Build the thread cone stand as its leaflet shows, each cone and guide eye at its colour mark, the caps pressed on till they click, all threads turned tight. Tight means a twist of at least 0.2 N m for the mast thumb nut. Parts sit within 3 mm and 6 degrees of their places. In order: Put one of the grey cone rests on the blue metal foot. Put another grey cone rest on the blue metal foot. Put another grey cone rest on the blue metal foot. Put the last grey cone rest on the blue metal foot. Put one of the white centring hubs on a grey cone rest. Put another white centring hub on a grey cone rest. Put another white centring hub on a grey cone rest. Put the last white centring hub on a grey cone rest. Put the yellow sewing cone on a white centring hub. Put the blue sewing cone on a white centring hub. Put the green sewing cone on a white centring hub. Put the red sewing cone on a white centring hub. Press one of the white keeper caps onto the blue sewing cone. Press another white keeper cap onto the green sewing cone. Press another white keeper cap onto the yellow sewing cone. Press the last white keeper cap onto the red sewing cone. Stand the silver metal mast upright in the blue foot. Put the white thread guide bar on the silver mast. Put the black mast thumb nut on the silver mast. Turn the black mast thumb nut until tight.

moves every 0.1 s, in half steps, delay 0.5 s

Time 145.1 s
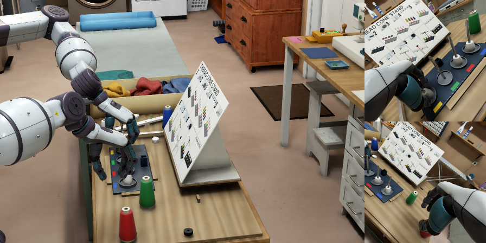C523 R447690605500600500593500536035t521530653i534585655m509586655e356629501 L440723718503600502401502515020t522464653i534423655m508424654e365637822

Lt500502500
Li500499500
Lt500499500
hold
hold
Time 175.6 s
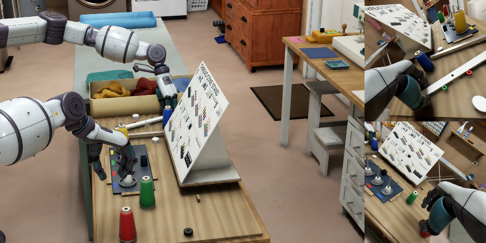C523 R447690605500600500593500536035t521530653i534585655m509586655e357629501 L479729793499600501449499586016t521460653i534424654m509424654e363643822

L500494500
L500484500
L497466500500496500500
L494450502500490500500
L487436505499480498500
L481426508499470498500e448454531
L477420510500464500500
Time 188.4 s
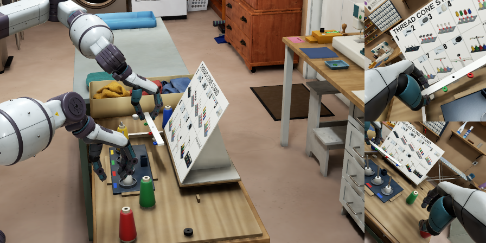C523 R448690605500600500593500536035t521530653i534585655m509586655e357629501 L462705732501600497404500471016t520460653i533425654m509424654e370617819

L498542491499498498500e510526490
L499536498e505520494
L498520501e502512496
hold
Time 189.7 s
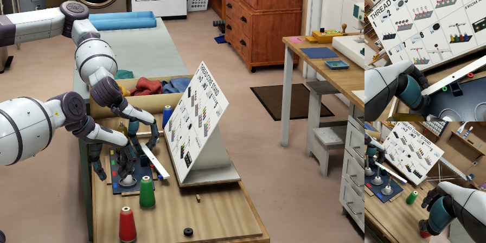C523 R447690605500600500593500536035t521530653i534585655m509586655e356629501 L460725713501600498408500460016t520460653i533425654m509424654e390630803

L510498497499466498500e525506470
L511500494500466500500
L509502493500466500500
L511498491500468500500
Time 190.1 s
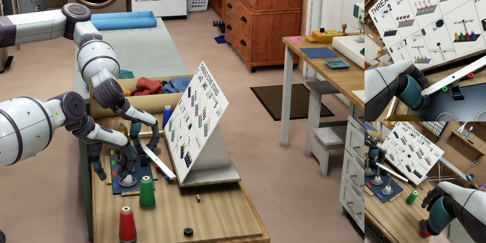C523 R448690605500600500593500536035t521530653i534585655m509586655e356629501 L461726713500600498413499450016t520460653i534425654m509424654e392632800

L509500493503468500500
L510500490500466500500e526510462
L510502487500466500500
L512500486500466500500
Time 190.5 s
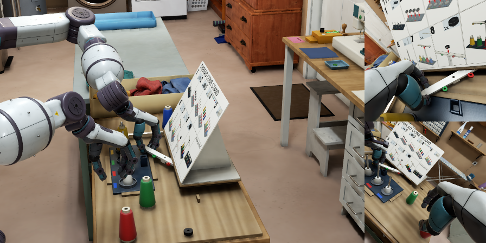C523 R447690605500600500593500536035t521530653i534585655m509586655e357629501 L463726713501600496429498430016t520460653i534425654m509424654e397634794

L512500483501466502500
L515498483500466500500
L514500479500468500500e524514456
L516500475502468499500
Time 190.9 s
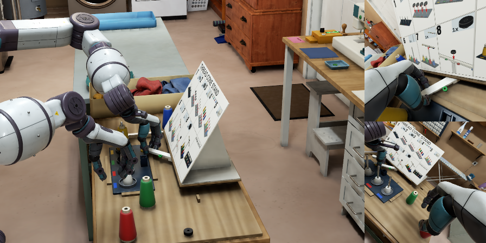C523 R448690605500600500593500536035t521530653i534585655m509586655e357629501 L465726711502600496448498415016t520460653i534425654m509424654e402637787

L518498468502466499500
L519500460500466500500e529502437
L519502452500468500500e533482429
L518498442500476500500e535464425
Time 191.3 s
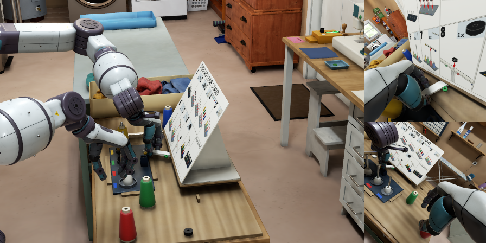C523 R448690605500600500593500536035t521530653i534585655m509586655e357629501 L468726707502600497471498404016t520460653i534425654m509424654e407642779

L512500437500484500500e531474425
L507498434500490500500e524492433
L500498434500494500500t505470489e517506441
L492500435500494500500e513512445
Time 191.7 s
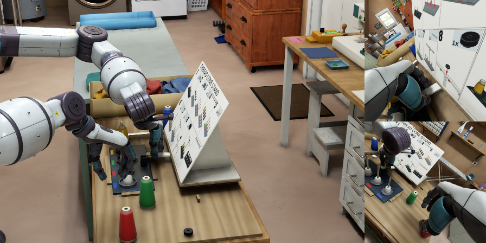C523 R448690605500600500593500536035t521530653i534585655m509586655e357629501 L472726701503600498495498400016t520460653i534425654m509424654e412644768

L488498436499494498500e511512449
L476500437499492498500e510504451
L468502443500490500500e510500454
L468498456500488500500e504508469
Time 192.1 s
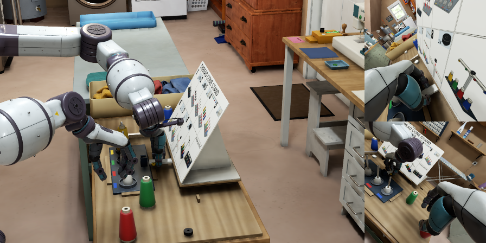C523 R448690605500600500593500536035t521530653i534585655m509586655e357629501 L474726688503600499509498400016t520460653i534425654m509424654e418639752

L471502469500490500500e495546487
L483502485e493548498
L495502497
hold
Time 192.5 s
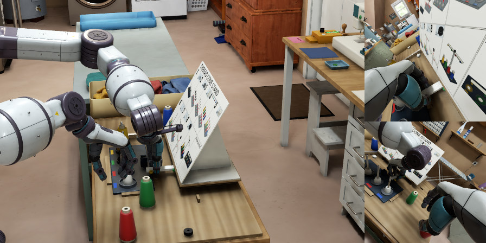C523 R448690605500600500593500536035t521530653i534585655m509586655e357629501 L471726675503600499515498401016t521460653i534424654m509424653e421641741

hold
hold
hold
hold
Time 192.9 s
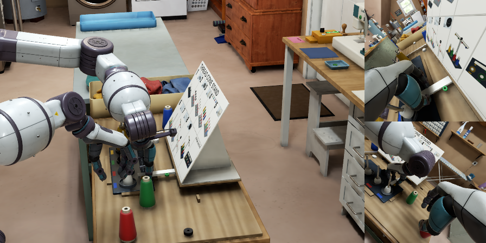C523 R447690605500600500593500536035t521530653i534585655m509586655e356629501 L466726667504600499521498402016t521460653i534424654m509424653e420648737

L500500500498500507500e502494496
L500500497497500512500e504486492
L503498490499502511500e505482484
L505500484499502506500e506480478
L506498475e508472471
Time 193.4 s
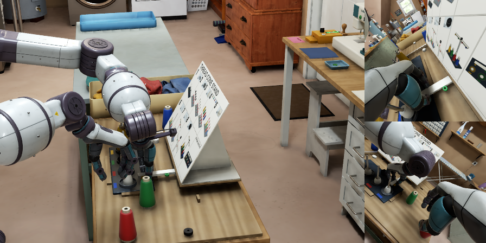C523 R447690605500600500593500536035t521530653i534585655m509586655e356629501 L466726668504600499521498402016t521460653i534424654m509424653e420648737

L504500476500502500500e508464471
L494498495500512500500e507452492
L485496519500522500500e503446520
L475498530500524500500e500460536
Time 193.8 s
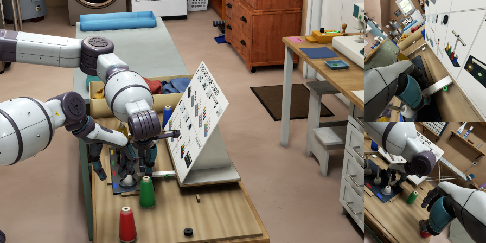C523 R448690605500600500593500536035t521530653i534585655m509586655e357629501 L466726667497600498521499402016t521460653i534424654m509424653e421646736

L473498524500518500500e497478532
L477500513498506501500e497492522
L488498504499496498500
L500500500500486497500
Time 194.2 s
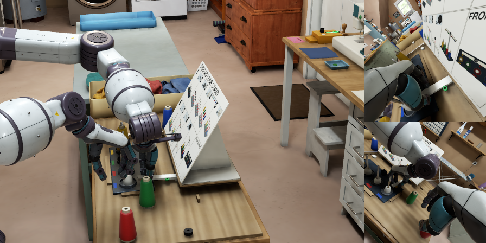C523 R448690604500600500593500536035t521530653i534585655m509586655e356629501 L466726663496600498517499401016t521461653i534424654m509424653e423638731

L514500499500478497500
L537500499500480497500
L555500503502488499500
L565500505
